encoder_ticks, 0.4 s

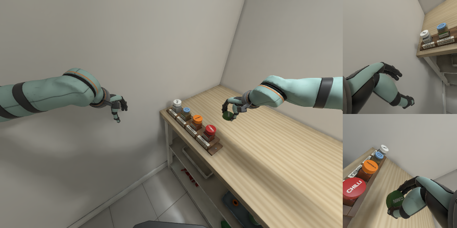R joints 115 77 -110 110 -114 46 -143, 548 -223 140, 0 0 -100, 96 29 0, 39, tips 13 13 105, 18 65 106, 4 65 106. L joints 81 82 -58 126 95 -91 94, 486 234 179, 0 0 -100, -100 0 0, 55, tips 13 -6 105, 18 -74 106, 4 -73 105. Torso joints 225. Base. Camera 157 5 494, 73 5 -68, 6 -100 -1
3361,2919,791,3303,753,2575,423,39,13,13,105,18,65,106,4,65,106,2972,2986,1385,3481,3128,1017,3114,55,13,-6,105,18,-74,106,4,-73,105,225,0,0,2048

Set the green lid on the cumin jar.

3362,2920,791,3304,753,2577,423,23,14,29,102,18,55,104,4,59,104,2972,2988,1386,3482,3128,1018,3114,55,14,-5,105,18,-74,106,4,-73,105,225,16,-4,2163
